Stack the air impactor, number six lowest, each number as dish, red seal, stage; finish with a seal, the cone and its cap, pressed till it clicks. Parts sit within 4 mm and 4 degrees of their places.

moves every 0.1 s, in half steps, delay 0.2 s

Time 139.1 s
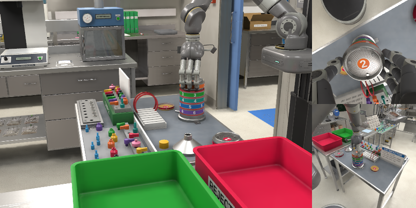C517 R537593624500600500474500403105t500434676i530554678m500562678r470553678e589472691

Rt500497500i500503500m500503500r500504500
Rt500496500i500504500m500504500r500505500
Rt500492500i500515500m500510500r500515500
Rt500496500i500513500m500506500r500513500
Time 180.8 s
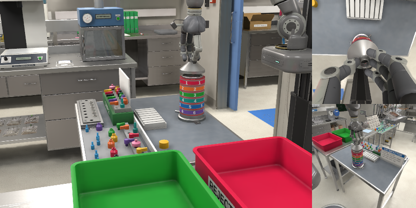C517 R538566624498600506475494597022t500478676i530514676m500523679r470514676e611451669

hold
hold
R502506501
R504512501t500506498m500489497r500501501
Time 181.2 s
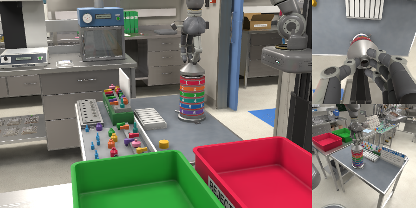C517 R538566624498600506475493596022t500478676i530515677m500523679r470514676e610451669

R504516498
R501516498t500504499m500492498
R500514500t500501499m500497499r500499499
R502508501t500499500i500501500m500501500r500500499
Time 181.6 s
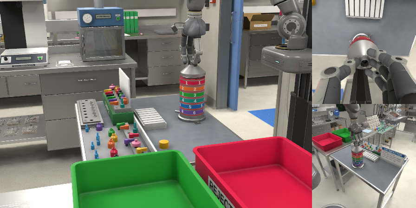C517 R538569624498600507475493596022t500478676i530515677m500523679r470514677e609451669

R502504501t500498500i500503500m500502500r500502500
Rt500497500i500504500m500503500r500504500
Rt500496500i500505500m500504500r500505500
Rt500491500i500511501m500507499r500512501
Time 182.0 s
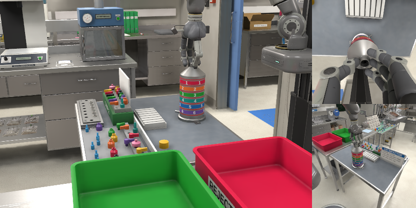C517 R538571624498600507474493596025t500476676i530516677m500525680r470515676e608452669

Rt500493500i500511501m500504499r500512501
Rm500502499
hold
R500498500r500502500
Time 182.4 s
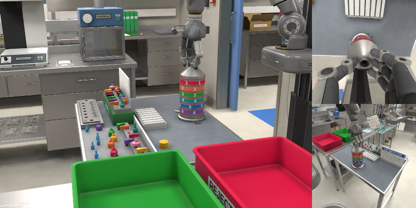C517 R538571624498600507475493596038t500469676i530526678m500530679r470525677e608452669

R500488500
R500478500r500501501
R498462496
R496452489
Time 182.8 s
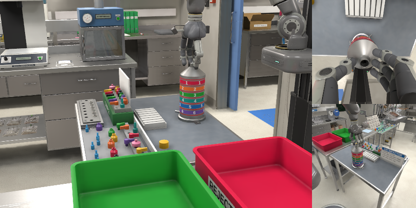C517 R538570624498600506475493596040t500468676i530530678m500530678r470529677e609452669

R489460471
R480478451e471514492
R469502432e444530487
R462522419t500497500i500504500m500503500r500503500
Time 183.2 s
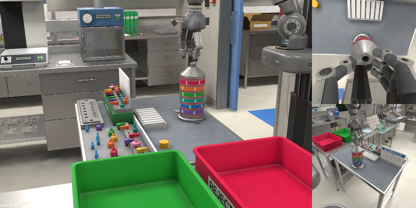C517 R537561621498600506475493596040t500468676i530530678m500531678r470530678e612450668

R461536413500502500500t500495500i500505500m500505500r500505500
R461544413
R463550418499502502500
R463556420499504502500
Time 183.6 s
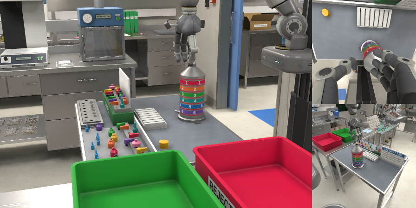C517 R530565604499600507475493597044t500465676i530533678m500533678r470533678e597458662

R465560422499504502500e442562451
R467562423498504503500
R466564427498504503500
R466564427
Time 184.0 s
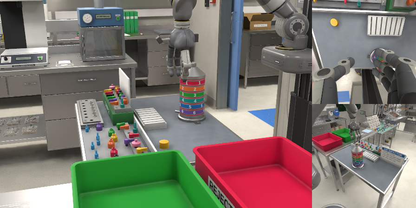C517 R522577586500600507477493597049t500463676i530535678m500535678r470535678e583471650

R467568428499504502500
R466570430
R466572433496504502500
R469574435
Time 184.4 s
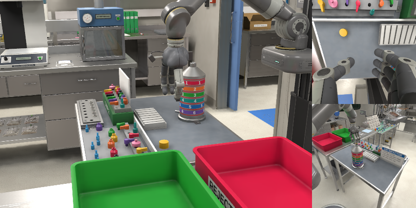C517 R515591570500600507480493598050t500463676i530535678m500535678r470535678e575487636

R470576438499502502500e487594442
R470578441499502502500e494600439
R474572452e498594448
R482560465
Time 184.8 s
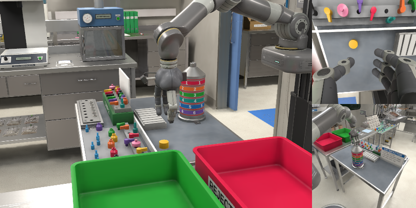C517 R509607555500600506482494598050t500463676i530535678m500535678r470535678e570507621

R488542480
R493526489
R495512496
hold
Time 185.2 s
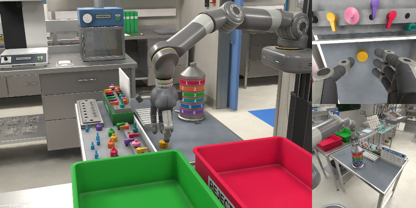C517 R505621547500600506483494598050t500463676i530535678m500535678r470535678e571525611

hold
hold
hold
R500512500
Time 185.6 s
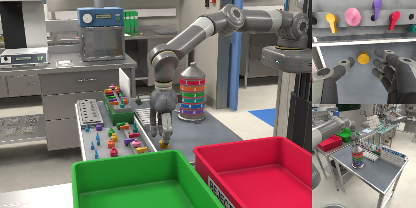C517 R505622546500600505483495598050t500463676i530535678m500535678r470535678e571527611

R500522500t500505500i500496500m500495500r500495500
R500526500t500506500i500489500m500489500r500489500
R500522500t500506500i500494500m500494500r500494500
R502518501t500506500i500495500m500494500r500494500
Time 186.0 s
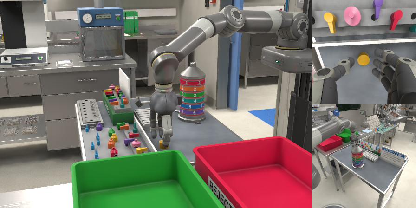C517 R505625546500600505483495598048t500463676i530534678m500535678r470534678e571528610

R500510500t500506500i500497500m500496500
Rt500505498i500497499m500496499r500496499
R500502500t500509497i500494499m500494498r500494498
Rt500509497m500494498
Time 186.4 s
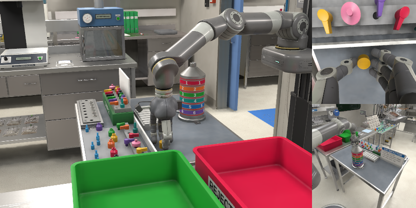C517 R505628546500600505483495598033t500471676i530526678m500526679r470526679e572531610

Rm500493498r500496499
R500498500t500506499
R500490503t500505499m500493499
R502476504t500503499
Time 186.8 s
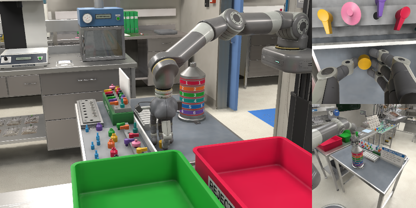C517 R505629546499600505483495598030t500474675i530521677m500527678r470520677e572531610

R508454516t500502499i500501500m500494498r500501500
R515438532t500501500m500494499r500502501
R523424549t500501500i500502501m500495499
R530418559m500494499e499394573
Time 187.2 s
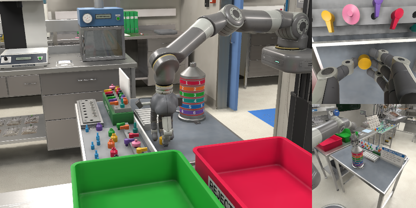C517 R506624547499600505483495598030t500473675i530520677m500527679r470520677e571524612

R532416566i500501500m500495498e506398576
R532418569m500496499e514404572
R532420569i500501500r500501500e522410569
R533422572501502498500e529416566
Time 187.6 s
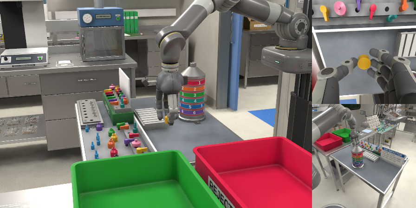C517 R511607560498600505483495598031t500472676i530522678m500526679r470521677e570501627

R534426573e536422564
R535426576501500498500e540426562
R535428576
R535430578
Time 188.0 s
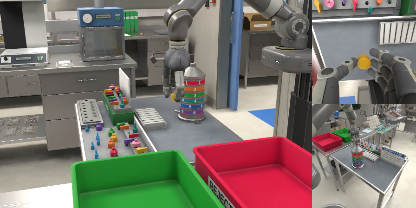C517 R518590575498600505484495599031t500472676i530523678m500526679r470522678e577481643

R534432580m500495499
R535434581
R536438584
R534442586e568452546
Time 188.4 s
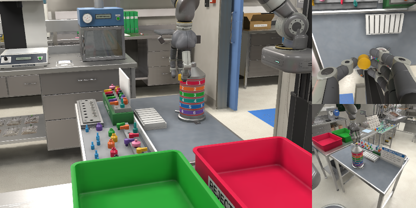C517 R526574593498600505484495599031t500472676i530523678m500526679r470522678e589466656

R534450586e569458542
R534462586e569462532
R528482571e554472522
R522500553
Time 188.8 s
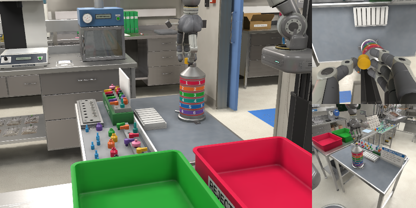C517 R533562612498600505484495599031t500472676i530523678m500526679r470522678e605454666

R509514530
R503520512
R502514504
hold
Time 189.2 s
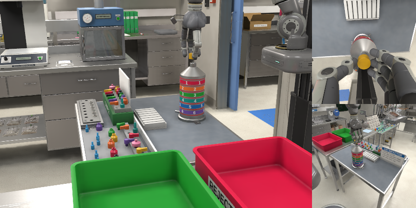C517 R538561624498600505484495598031t500472676i530523678m500526679r470522678e613449670

hold
hold
R497510500
R498520499
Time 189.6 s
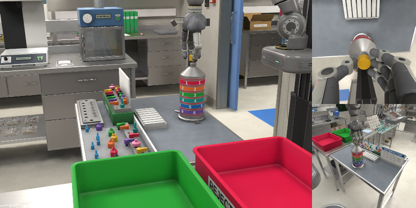C517 R538563624499600505484495598031t500472676i530523678m500526679r470522678e613450670

R500526500
R500526500t500501500m500497499
R500520500m500499500
R500512500t500499500i500501500m500501500r500501500
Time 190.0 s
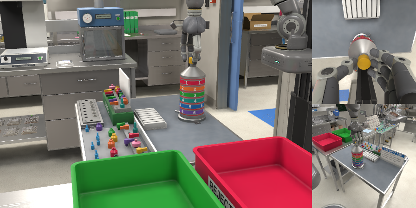C517 R538567624499600505484495598031t500472676i530523678m500526679r470522678e611451670

R500506500t500498500i500503500m500502500r500503500
Rt500496500i500504500m500503500r500504500
Rt500495500i500505500m500504500r500505500
Rt500495499i500508500m500506499r500508500
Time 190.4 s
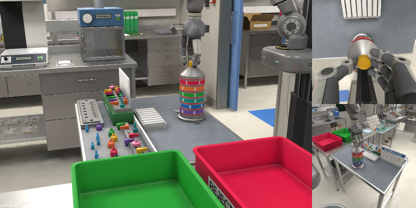C517 R538570624499600505483495598033t500471676i530524678m500527679r470523678e609452670

hold
Rr500505500
R500498500t500499500m500501500
R500492500
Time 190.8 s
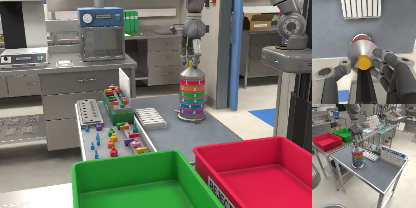C517 R538570624499600505484495598044t500466676i530531678m500532678r470531678e609452670

R500486500
R502478501
R500472503
R497476510497500500500
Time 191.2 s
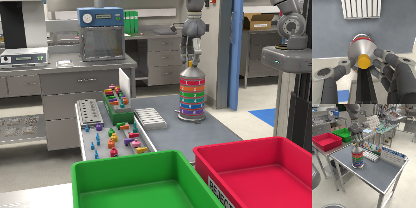C517 R538568624499600505484495598046t500465675i530533678m500534678r470533678e610451670

R496484518
R495490529496500499500e508500519
R494494533494500498500e505500522
R494500531494500498500
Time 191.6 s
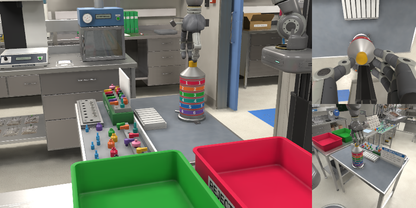C517 R538563626499600504484496599046t500465676i530533678m500534678r470533678e613450670

R495506522
R499510512498500499500
R499512504
R499512502
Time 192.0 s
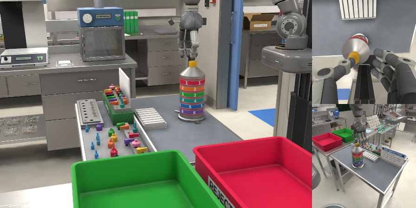C517 R536563632500600500484500599046t500465676i530533678m500534678r470533678e614450674

R500512500
R500518500
R499524502t500499501
R499528504
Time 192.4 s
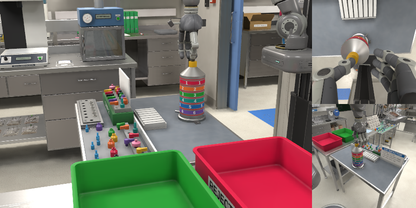C517 R536565633500600499483501599045t500465675i530533678m500534678r470533678e613450675

R499534504t500497502
R498538503
R499540504t500496503
Rt500495504
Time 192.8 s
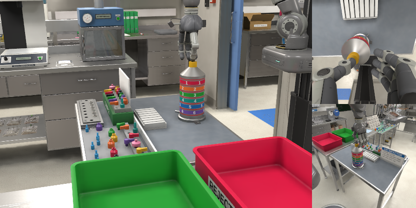C517 R536565632500600497483503599043t500467674i530533678m500534678r470533678e613450676

hold
Rt500494505
Rt500493505
hold
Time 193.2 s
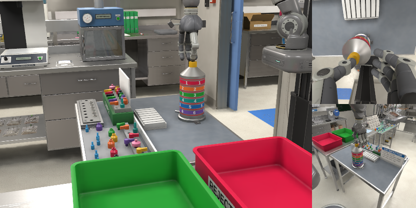C517 R536566632500600495483505598043t500467674i530533678m500534678r470533678e612451676

R499532504t500492505
R499524504t500492505
R499512502
R498502499t500493503
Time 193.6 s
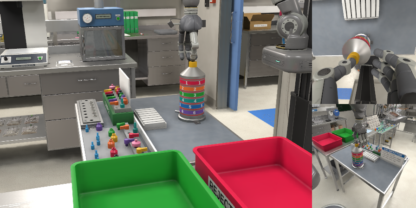C517 R536565633500600495483505598044t500466675i530533678m500534678r470533678e613451677

R501496493
R504490485509500502500
R505490474510500503500t500498500
R504494465509500502500t500503498
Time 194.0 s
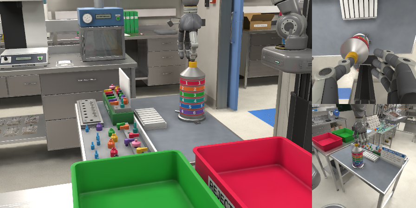C517 R536564633501600498483502599049t500461679i530533678m500534678r470533678e614450675

R504502465507500501500t500505497e487504487
R504508472504500501500e486506492
R504516485504500501500e485506496
R503522492
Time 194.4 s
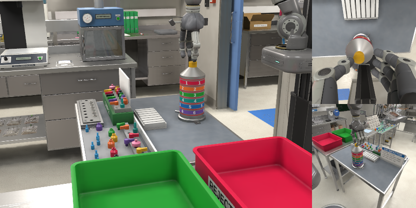C517 R537563626499600504483496599048t500462677i530533678m500534678r470533678e613450671

R500524497
R498522499t500505500i500496500m500496500r500497500
R500516500m500495500r500496500
R500510500t500505500i500496500m500495500r500496500
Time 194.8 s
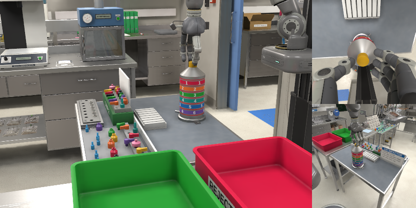C517 R538567624499600506483494598046t500465676i530533678m500534678r470533678e610451670

R500506500t500505500i500496500m500495500r500496500
Ri500496500m500496500r500496500
Rt500502499i500501500m500499500r500501500
Rt500507498i500498500m500497499r500498500
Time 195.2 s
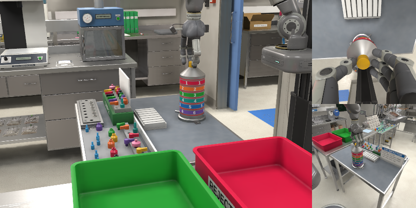C517 R538570624499600505483495598035t500470676i530528678m500528678r470529678e608452670

Rt500511496i500496499m500495498r500496499
hold
R502496501i500496499m500493498r500496499
R502494501t500507499
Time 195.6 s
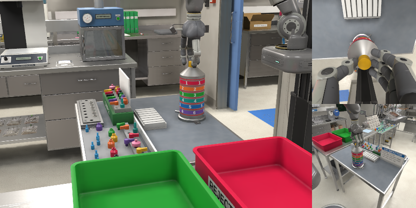C517 R538570624499600505483494598030t500474675i530525677m500527678r470525677e608452670

R500494500t500505499i500499500r500499500
hold
R500496500t500504499m500493499
R500498500t500502499i500501500m500494499r500501500
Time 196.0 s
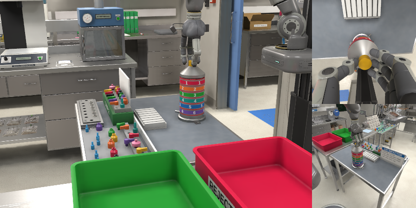C517 R538569624499600505483494598030t500475675i530522677m500528678r470522677e609452670

Rt500501500i500501501r500502501
Ri500502501m500495499
Rt500501500
Rr500501500
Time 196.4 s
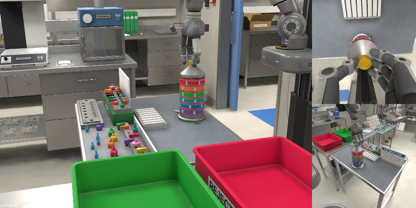C517 R538569624499600505483494598031t500474675i530523677m500528678r470524677e609452670

Rt500501500i500501500m500496499r500501500
R500500500m500497499
R501502498t500501500i500501500r500501500
R501504498i500501500
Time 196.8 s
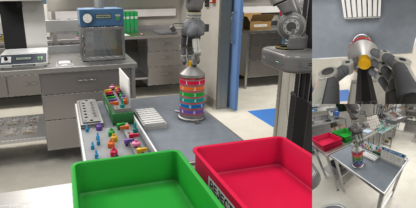C517 R538569624499600505483495598031t500473676i530524678m500527678r470525678e609452670

R500504500t500501499m500498499
Rt500501500m500499500
R500498500t500499500m500501500
Rt500498500i500502500m500503500r500502500
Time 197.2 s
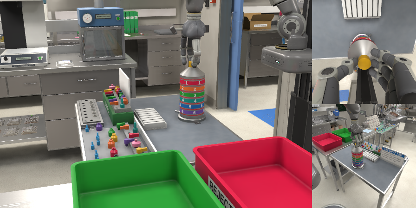C517 R538570624499600505483495598032t500472676i530525678m500527678r470525678e608452670

Rt500496500i500503500m500504500r500504500
Rt500495500i500505500m500505500r500505500
R502498501m500503500
R502494501t500489500i500511500m500509500r500511500
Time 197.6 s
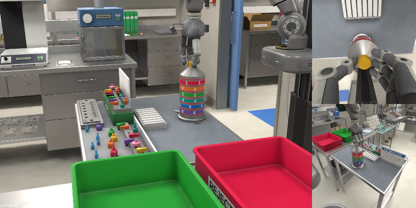C517 R538569624499600505483494598038t500470676i530527678m500530678r470528678e608452670

R500486500t500482499i500518500m500516499r500518500
R500474500t500482499i500518500m500516499r500518500
R504460501t500487500m500511500
R516446502i500506500m500505500
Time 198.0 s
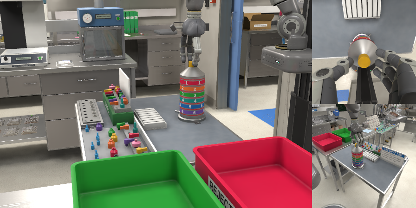C517 R538567624499600505483494598063t500457676i530542678m500543678r470542678e609452670

R528438507t500497500
R538438510
R545444510
R540460511
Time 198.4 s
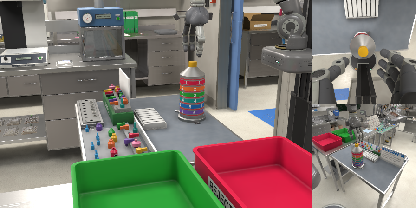C517 R542555625499600505483495598079t500448676i530550678m500550678r470550678e619447668

R529476508
R515490504
hold
hold
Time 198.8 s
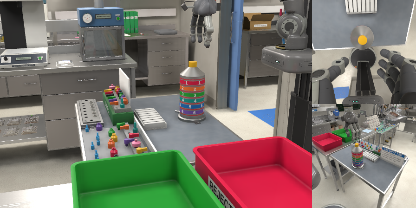C517 R550547627498600505483495598080t500447676i530550678m500550678r470550678e633442663

hold
hold
hold
hold
hold
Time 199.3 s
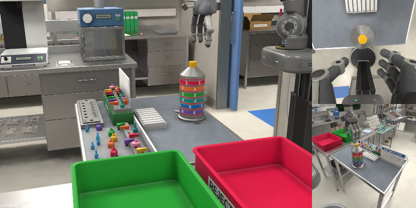C517 R550547627499600505483494598080t500447676i530550678m500550678r470550678e633442663

R500498500
hold
hold
hold
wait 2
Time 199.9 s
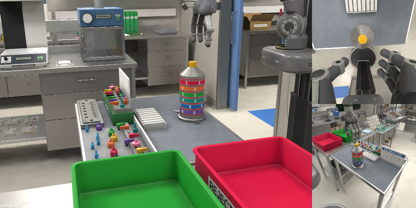C517 R550547627499600505483494598080t500447676i530550678m500550678r470550678e633442663

hold
hold
hold
hold
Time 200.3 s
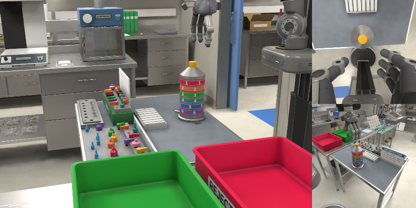C517 R550547627499600505483494598080t500447676i530550678m500550678r470550678e633442663

done
